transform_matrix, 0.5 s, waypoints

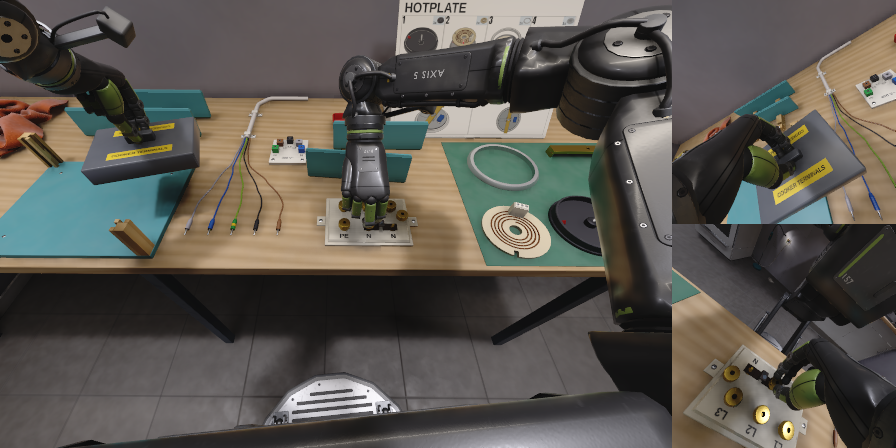R 417 -97 900, -1 0 -100, -100 4 1, 5, tips 15 37 124, 24 57 125, 6 57 126, -10 40 67, -21 39 60. L 529 299 1025, 0 0 -100, -98 -17 0, 9, tips 16 -35 124, 24 -60 126, 7 -59 125, -10 -43 56, -22 -41 51. Base. Head -5 53. Camera 97 -4 1299, 60 -5 -80, -8 -100 0
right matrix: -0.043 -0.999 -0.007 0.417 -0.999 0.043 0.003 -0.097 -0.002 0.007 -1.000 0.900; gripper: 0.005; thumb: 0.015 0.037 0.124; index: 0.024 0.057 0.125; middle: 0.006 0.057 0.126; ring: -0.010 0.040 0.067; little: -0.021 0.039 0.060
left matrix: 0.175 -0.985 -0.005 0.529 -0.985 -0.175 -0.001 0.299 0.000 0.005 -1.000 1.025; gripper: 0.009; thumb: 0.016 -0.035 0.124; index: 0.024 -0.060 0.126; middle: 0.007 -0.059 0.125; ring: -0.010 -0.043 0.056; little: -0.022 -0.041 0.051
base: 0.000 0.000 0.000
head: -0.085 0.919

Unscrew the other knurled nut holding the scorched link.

right matrix: -0.238 -0.971 -0.001 0.416 -0.971 0.238 0.000 -0.098 0.001 0.001 -1.000 0.890; index: 0.024 0.058 0.126; middle: 0.007 0.057 0.126
left matrix: 0.175 -0.985 -0.005 0.528 -0.985 -0.175 0.000 0.298 -0.001 0.005 -1.000 1.026; gripper: 0.000; thumb: 0.017 -0.054 0.117; index: 0.022 -0.052 0.123; middle: 0.006 -0.048 0.120; ring: -0.010 -0.044 0.055; little: -0.021 -0.041 0.051
